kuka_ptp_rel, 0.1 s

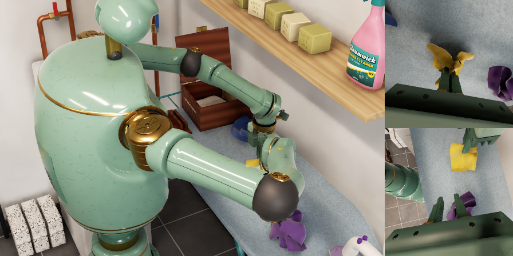R joints 105 67 -122 128 -106 52 -51, 373 -208 1008, 13 43 -89, 99 3 15, 26. L joints 77 0 -89 73 105 -102 106, 458 -53 952, 0 -1 -100, 3 -100 1, 3. Torso joints 403. Base. Camera -268 -1173 2016, 33 75 -58, 91 -41 -1

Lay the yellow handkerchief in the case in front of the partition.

L: PTP_REL {A1 1.20, A2 0.18, A3 -0.07, A4 1.46, A5 0.64, A6 -0.74, A7 1.58}
L: GRIP(0.0)
